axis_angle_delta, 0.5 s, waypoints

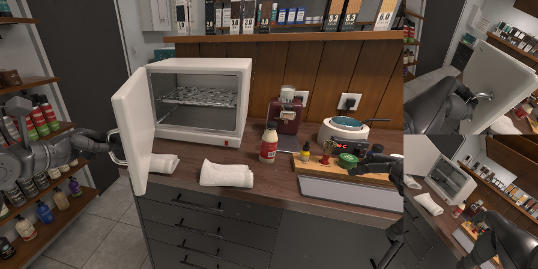R 456 -188 1087, 44 18 -88, 81 33 48, 94, tips 15 -7 124, 24 101 125, 7 101 125, -10 41 66, -21 39 60. L 454 362 1114, 59 -68 -44, -75 -66 0, 0, tips 15 -45 122, 24 -48 125, 5 -47 122, -10 -43 56, -22 -42 51. Base. Head 17 23. Camera 124 28 1358, 84 27 -46, 30 -95 -3

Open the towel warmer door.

right position: 0.0 0.0 0.0; rotation: -0.67 0.74 -0.06 0.1; gripper: 9.3; thumb: 0.0 0.0 0.0; index: 0.0 0.0 0.0; middle: 0.0 0.0 0.0; ring: 0.0 0.0 -0.1; little: 0.0 0.0 0.0
left position: -0.2 0.6 0.0; rotation: -0.05 -0.09 -0.99 0.6; gripper: 0.1; thumb: 0.6 -3.0 -1.7; index: -0.7 1.9 -1.1; middle: -0.1 0.9 -0.6; ring: -0.1 0.0 0.0; little: 0.0 0.0 0.0
base: 0.0 0.0 0.0
head: -0.1 0.0
